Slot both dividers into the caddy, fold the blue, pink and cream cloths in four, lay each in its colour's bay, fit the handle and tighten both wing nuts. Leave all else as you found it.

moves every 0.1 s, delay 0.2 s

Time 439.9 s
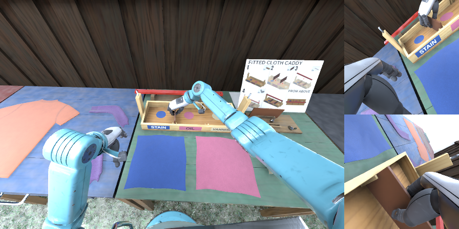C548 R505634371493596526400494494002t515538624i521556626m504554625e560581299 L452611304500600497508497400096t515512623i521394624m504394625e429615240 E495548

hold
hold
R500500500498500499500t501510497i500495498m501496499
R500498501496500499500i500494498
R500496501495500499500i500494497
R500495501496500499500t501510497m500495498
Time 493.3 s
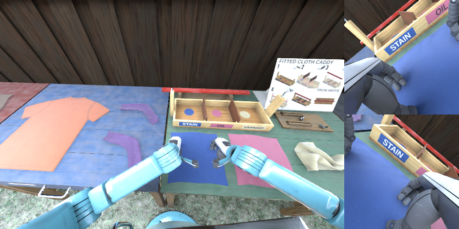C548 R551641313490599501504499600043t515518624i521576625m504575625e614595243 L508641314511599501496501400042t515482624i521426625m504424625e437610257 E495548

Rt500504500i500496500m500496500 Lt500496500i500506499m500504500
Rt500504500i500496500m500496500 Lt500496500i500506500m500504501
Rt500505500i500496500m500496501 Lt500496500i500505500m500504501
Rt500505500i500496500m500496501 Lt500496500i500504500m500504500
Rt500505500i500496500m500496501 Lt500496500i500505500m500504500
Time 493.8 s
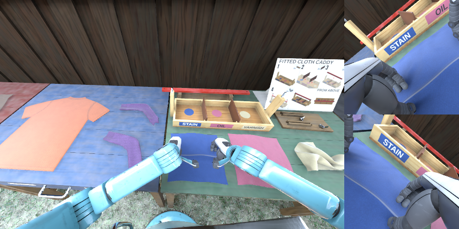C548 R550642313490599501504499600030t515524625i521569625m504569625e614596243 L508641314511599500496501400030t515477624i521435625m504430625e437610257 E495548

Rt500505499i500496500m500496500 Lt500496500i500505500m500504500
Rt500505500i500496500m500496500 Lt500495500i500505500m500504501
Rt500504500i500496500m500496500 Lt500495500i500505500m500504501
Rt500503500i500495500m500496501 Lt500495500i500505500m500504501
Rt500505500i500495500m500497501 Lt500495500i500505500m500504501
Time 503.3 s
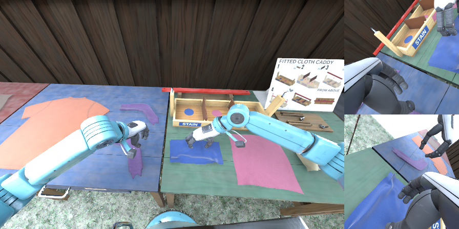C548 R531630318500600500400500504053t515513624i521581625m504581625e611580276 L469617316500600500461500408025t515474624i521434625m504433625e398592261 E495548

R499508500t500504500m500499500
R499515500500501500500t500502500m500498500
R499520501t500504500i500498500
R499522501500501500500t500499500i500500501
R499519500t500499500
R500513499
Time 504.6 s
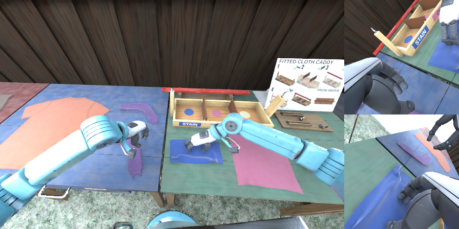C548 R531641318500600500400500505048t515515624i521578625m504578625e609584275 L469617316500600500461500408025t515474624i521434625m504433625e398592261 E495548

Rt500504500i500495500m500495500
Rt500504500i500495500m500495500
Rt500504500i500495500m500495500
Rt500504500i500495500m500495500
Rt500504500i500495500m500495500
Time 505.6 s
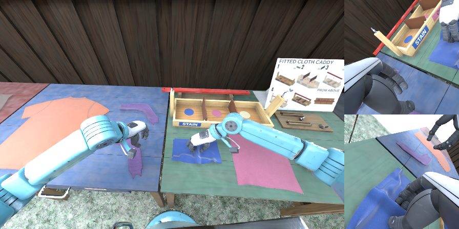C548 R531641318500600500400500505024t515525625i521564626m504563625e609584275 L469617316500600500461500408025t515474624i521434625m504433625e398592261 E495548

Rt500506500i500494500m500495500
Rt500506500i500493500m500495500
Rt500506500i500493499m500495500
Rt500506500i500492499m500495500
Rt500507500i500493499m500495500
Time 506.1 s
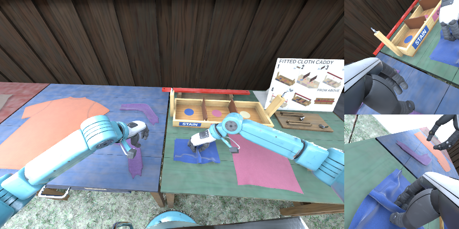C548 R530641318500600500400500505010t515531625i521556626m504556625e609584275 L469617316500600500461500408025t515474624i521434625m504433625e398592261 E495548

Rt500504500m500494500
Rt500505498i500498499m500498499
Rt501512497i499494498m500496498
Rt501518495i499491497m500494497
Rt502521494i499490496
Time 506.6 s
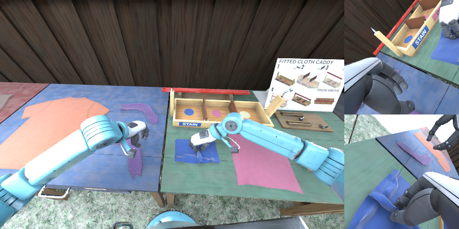C548 R530641318500600500400500505002t515533626i521550625m504551627e609584275 L469617316500600500461500408025t515474624i521434625m504433625e398592261 E495548

Rm501493497
hold
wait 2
R501495500
R501486500
R500474501
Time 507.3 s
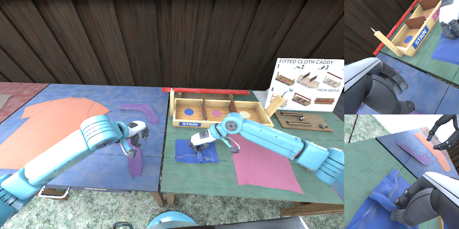C548 R531641318500600500400500505000t515535626i522549625m505551626e609584275 L469617316500600500461500408025t515474624i521434625m504433625e398592261 E495548

R500465500
R500460500
R500460500
R499461500
R500463501
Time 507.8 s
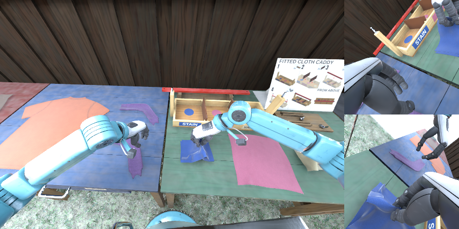C548 R531625318500600500400500505000t515535626i522549625m505551626e612579277 L469617316500600500461500408025t515474624i521434625m504433625e398592261 E495548

R500471500
R500480500
R500490500
hold
hold
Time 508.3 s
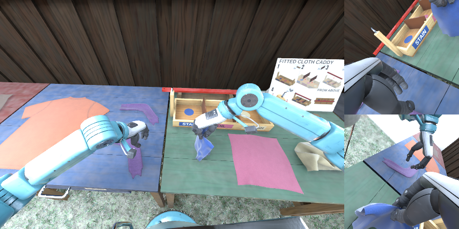C548 R531610318500600500400500505000t515535626i522549625m505551626e613573280 L469617316500600500461500408025t515474624i521434625m504433625e398592261 E495548

hold
hold
hold
hold
hold
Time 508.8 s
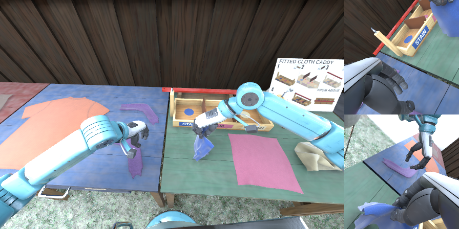C548 R531609318500600500400500505000t515535626i522549625m505551626e613573280 L469617316500600500461500408025t515474624i521434625m504433625e398592261 E495548

hold
hold
hold
hold
hold
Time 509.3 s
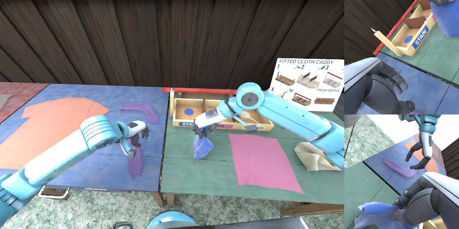C548 R531609318500600500400500505000t515535626i522549625m505551626e613573280 L469617316500600500461500408025t515474624i521434625m504433625e398592261 E495548

hold
hold
hold
hold
R499500502500507500500
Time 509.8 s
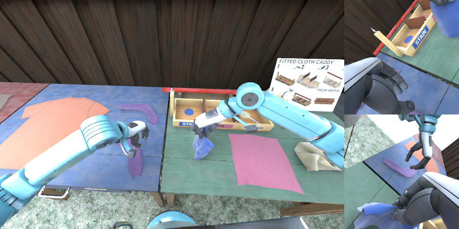C548 R531609318500600500400500505000t515535626i522549625m505551626e613573280 L469617316500600500461500408025t515474624i521434625m504433625e398592261 E495548

R498500505500514500500
R497501508500522500500
R496502510500529500500
R494501511500533500500
R494501512500534500500
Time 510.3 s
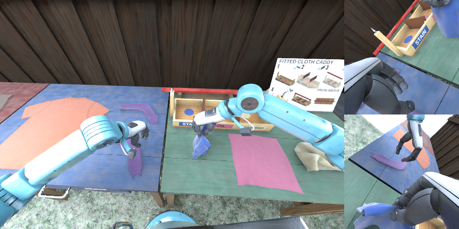C548 R530610321500600500404500529000t514535626i522549625m505551626e613573279 L469617316500600500461500408025t515474624i521434625m504433625e398592261 E495548

R494501512501535500500
R495501512501535500500
R495501512500535500500
R495501512500535500500
R494502512500535500500
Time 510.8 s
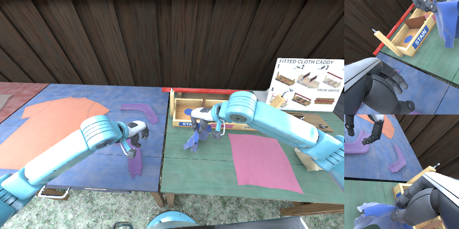C548 R527610327500600500440500580000t514536625i522549625m505551626e609578280 L469617316500600500461500408025t515474624i521434625m504433625e398592261 E495548

R494502514500535500500e468512515
R496506522499531499500
R498510532499526499500
R500515538498516499500
R501516541498506499500
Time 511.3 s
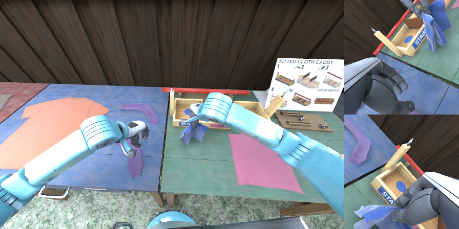C548 R525612337499600499497501600000t513536625i522549625m505551626e593585287 L469617316500600500461500408025t515474624i521434625m504433625e398592261 E495548

R503515543498501500500
R503513543498500501500
R503509542
R503506541e486488513
R503504541501499500500
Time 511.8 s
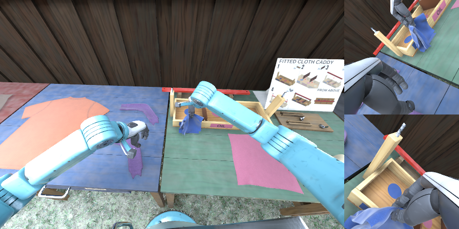C548 R525620358500600494508506600000t513536625i522549625m505551626e583584293 L469617316500600500461500408025t515474624i521434625m504433625e398592261 E495548

R503504541
R502507538
R502509533
R502514527
R502518522
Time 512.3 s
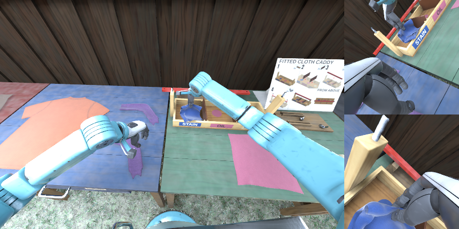C548 R527623379500600494507506600000t513536625i522549625m505551626e573578300 L469617316500600500461500408025t515474624i521434625m504433625e398592261 E495548

R501518516
R501516511
R501510506
hold
hold
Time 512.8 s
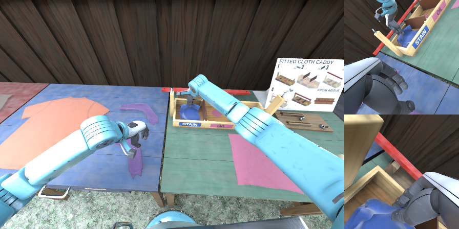C548 R527632388499600494507506600000t513536625i522549625m505551626e562575302 L469617316500600500461500408025t515474624i521434625m504433625e398592261 E495548

hold
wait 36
Rt503515495i498493497m500496497
Rt502505497i499505500m500504498
Rt502496499i499509500m500511499
Rt502492500i499515501m500512500
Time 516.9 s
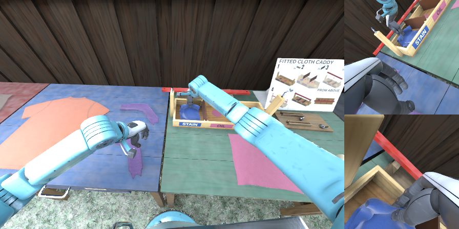C548 R528632388499600495507505600000t513536625i522550625m504551626e562575302 L469617316500600500461500408025t515474624i521434625m504433625e398592261 E495548

Rt501490500i499514499m500510500
Rt500495500i500507500m500505500
Rm500501500
Ri500499500
R500493500
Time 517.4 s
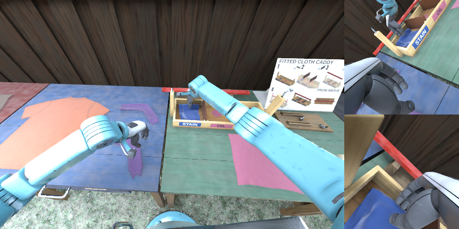C548 R528632388499600495507505600021t515529624i521566625m504565625e562575302 L469617316500600500461500408025t515474624i521434625m504433625e398592261 E495548

R500484500t500501500
R500472500
R500463500
R498459500
R496458500
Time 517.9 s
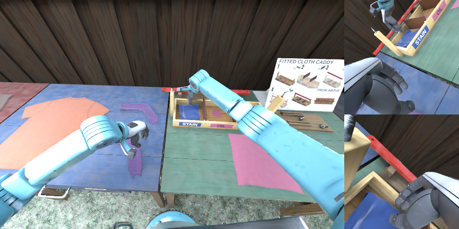C548 R527623388499600495507505600020t515529624i521564625m504564625e564574303 L469617316500600500461500408025t515474624i521434625m504433625e398592261 E495548

R488456499e497478508
R480452499
R474451498
R473453497
R478462498
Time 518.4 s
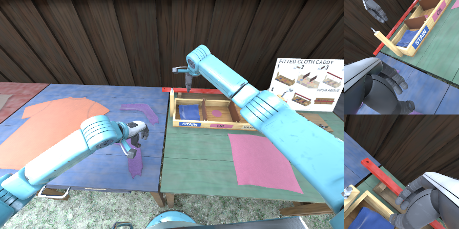C548 R521599388499600495507505600020t515530624i521564625m504564625e564564307 L469617317500600500461500408025t515474624i521434625m504433625e398592261 E495548

R484474499
R491486500
hold
hold
hold
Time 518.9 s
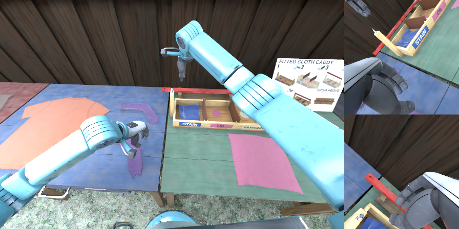C548 R512584387499600495507505600020t515530624i521564625m504564625e555554309 L469618316500600500461500408025t515474624i521434625m504433625e398592261 E495548

B500498499
B501491495
B502480489
B502468482
B503457475
B503449470
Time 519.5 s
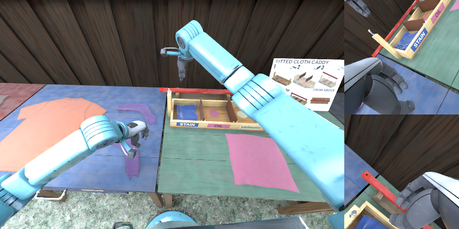C548 R513584387500600495507505600020t515530624i521564625m504564625e558554309 L469618317501600500461500408025t515474624i521434625m504433625e401592262 E495548

B503443467
B503439465
B504437464
B504439464
B503443466
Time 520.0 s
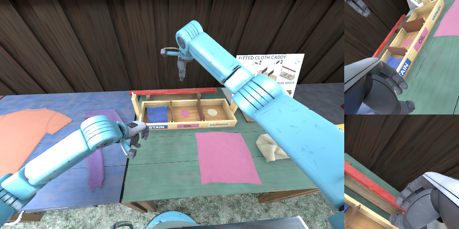C548 R513585387500600495507505600020t515530624i521564625m504564625e555554309 L469618316500600500461500408025t515474624i521434625m504433625e398592261 E495548

B502450470
B502458476
B502468482
B502480488
B501492494
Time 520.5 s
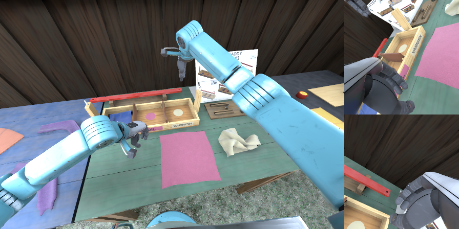C548 R512585387499600495507505600020t515530624i521564625m504564625e554554309 L469617316500600500461500408025t515474624i521434625m504433625e397592261 E495548

hold
hold
hold
hold
hold
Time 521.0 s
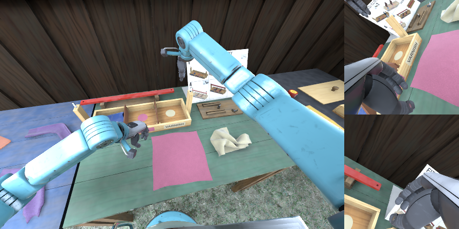C548 R513584387499600495507505600020t515530624i521564625m504564625e555554309 L469617317500600500461500408025t515474624i521434625m504433625e398592261 E495548

hold
E499500
E492496
E481490
E477488
hold
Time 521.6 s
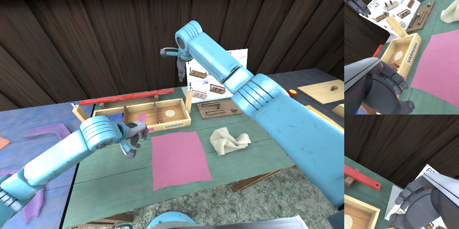C548 R511585387499600495506505600020t515530624i521564625m504564625e554554309 L468618316500600500461500408025t515474624i521434625m504433625e398592260 E495548

hold
hold
hold
hold
hold
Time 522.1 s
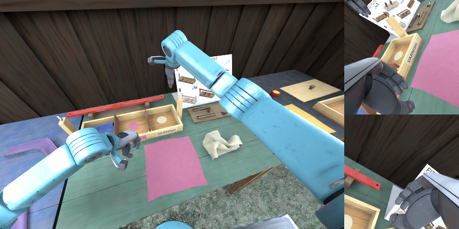C545 R499585387500600495498505600020t515530624i521564625m504564625e547554313 L461618313500600500469500405025t515474624i521434625m504433625e395593251 E490545

hold
R495503493500498501500t500495500i500505500m500505500 L505505498500495499500t500505500i500494500m500495500
R490508485501496502500t500489500i500510500m500511500 L512511496500489498500t500510500i500490500m500490500
R489515474502494504500t500488500i500511500m500512500 L520519494500483497500
R491522464502492504500i500508500 L525524492500478496500
R502528458501493503500 L528526490500475495500i500498500
R513531456500496502500 L527525490500475496500
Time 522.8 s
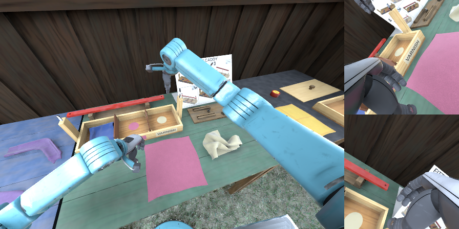C545 R495590379496600497491503600040t515519624i521574625m504575625e552561312 L467624311504600500487500401043t515482624i521424625m504424625e401598251 E490545

R520532455499498502500 L521519492500481497500
R521532456499498501500e539529481 L514513495500487498500
R522533456499498501500 L507507498
R522533456499498501500 L502503499500498500500
R522532456500498501500
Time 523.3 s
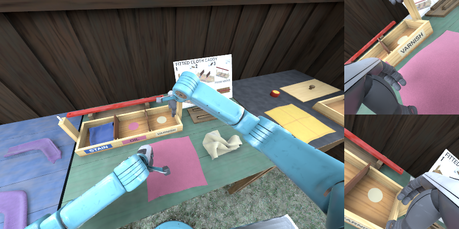C545 R502606356493600498484501599045t515517624i521577625m504577625e571580304 L479634307510599502522500402045t515483624i521423625m504423625e418610246 E490545

R521532456500497501500
R522533456
R521532457499498500500e533510470
R520530459500498501500e531506471
R518527463500498501500
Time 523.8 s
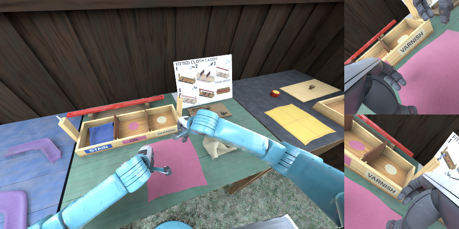C545 R514623332491600498480500598045t515517624i521577625m504577625e589592289 L479635307510599502522500403045t515483624i521423625m504423625e419610246 E490545

R514521472
R509513482
R504507491
hold
hold
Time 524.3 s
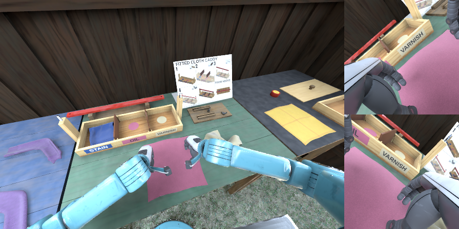C545 R521634317490599498478500598045t515517624i521577625m504577625e602594276 L479634307510599502522500403045t515483624i521423625m504423625e419610246 E490545

R500500501500499500500
hold
hold
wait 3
R499500500
hold
